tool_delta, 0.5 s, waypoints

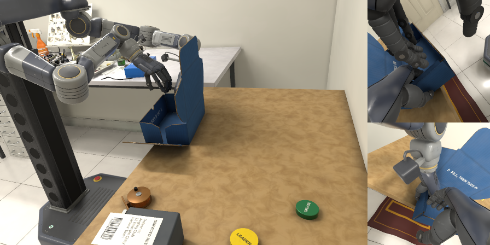R -139 378 1032, 7 100 4, 90 -4 -44, 63, tips 15 8 124, 21 86 126, 4 86 125, -12 87 122, -28 89 109. L -49 461 1016, 6 100 8, 35 -9 93, 4, tips 16 -49 122, 21 -68 125, 4 -68 123, -12 -67 121, -28 -68 109. Base. Camera 1246, -6 46 88, 99 12 0

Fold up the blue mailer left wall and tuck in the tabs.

R521508502499500510500t500500500i500500500m500499500r500500500l501500500 L488512501501499510496t500485493i499514496m500504498r500504499l500499500 B500500500
